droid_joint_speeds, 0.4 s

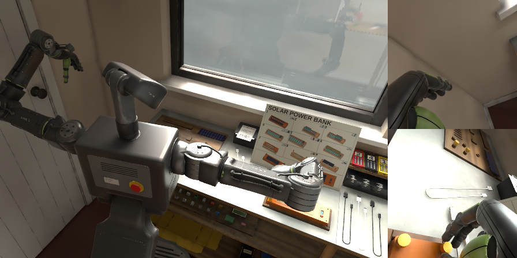R joints 82 102 -108 89 136 -59 -92, 291 -515 48, 1 2 -100, 54 84 2, 13, tips 15 33 124, 24 61 126, 6 61 125, -10 40 66, -21 39 59. L joints 113 83 -70 102 90 -96 18, 401 445 395, 0 0 -100, -100 0 0, 96, tips 15 12 123, 21 -106 124, 4 -106 125, -13 -107 122, -28 -104 102. Torso joints 390. Base. Camera -596 -346 1006, 77 17 -62, 24 -97 3

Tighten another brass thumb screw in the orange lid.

[-0.02, 0.05, 0.00, 0.07, 0.00, 0.13, 0.11, 0.89, 0.001, -0.001, 0.000, 0.000, 0.008, -0.002, 0.000, -0.004, -0.001, 0.000, 0.000, 0.000, 0.000, 0.000, 0.000, 0.00, 0.00, 0.00, 0.00, 0.00, 0.00, 0.00, 0.00, 0.000, 0.000, 0.000, 0.000, 0.000, 0.000, 0.000, 0.000, 0.000, 0.000, 0.000, 0.000, 0.000, 0.000, 0.000, 0.000, 0.000, 0.000, 0.000]
